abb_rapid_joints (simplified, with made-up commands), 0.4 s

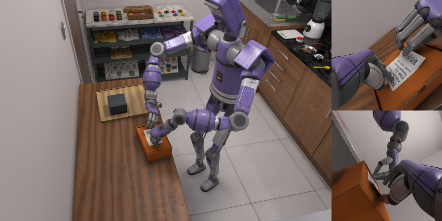R joints 80 31 -116 76 -114 -34 161, 533 11 943, 62 51 -60, 0 77 64, 26, tips 14 26 124, 21 67 126, 4 67 125, -12 67 121. L joints 54 33 -54 89 38 -56 23, 546 110 925, 5 -2 -100, -92 39 -6, 0, tips 14 -46 120, 24 -44 123, 4 -49 124, -13 -51 122. Torso joints 527. Base. Camera 1030 932 2030, -40 -62 -67, -85 53 2
T_ROB_R: MoveAbsJ [79.5,31.4,-116.2,76.4,-113.9,-34.5,161.0], v10, fine, tool0;
T_ROB_R: g_MoveTo 25.7;
T_ROB_R: Set_thumb [13.8,25.9,124.4];
T_ROB_R: Set_index [21.1,66.6,125.5];
T_ROB_R: Set_middle [3.7,66.5,124.9];
T_ROB_R: Set_ring [-12.4,66.9,121.2];
T_ROB_L: MoveAbsJ [53.7,33.4,-54.0,89.1,37.9,-56.1,22.8], v10, fine, tool0;
T_ROB_L: g_MoveTo 0.0;
T_ROB_L: Set_thumb [13.6,-46.5,119.7];
T_ROB_L: Set_index [24.4,-43.7,123.4];
T_ROB_L: Set_middle [3.7,-49.4,124.4];
T_ROB_L: Set_ring [-12.7,-50.9,121.8];
Set_torso [526.6];
Set_base [0.0,0.0,0.0];

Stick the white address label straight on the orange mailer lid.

T_ROB_R: MoveAbsJ [81.4,35.4,-117.8,79.4,-115.5,-35.6,162.5], v80, fine, tool0;
T_ROB_R: g_MoveTo 25.3;
T_ROB_R: Set_thumb [15.3,26.7,124.3];
T_ROB_R: Set_index [21.1,66.9,125.0];
T_ROB_R: Set_middle [3.7,66.6,124.9];
T_ROB_L: MoveAbsJ [53.6,33.4,-54.0,88.9,38.1,-56.0,22.7], v10, fine, tool0;
T_ROB_L: Set_thumb [13.6,-40.5,121.7];
T_ROB_L: Set_index [23.4,-51.7,126.4];
T_ROB_L: Set_middle [3.7,-50.4,125.5];
T_ROB_L: Set_ring [-12.7,-51.4,121.8];
Set_base [0.0,0.1,0.0];
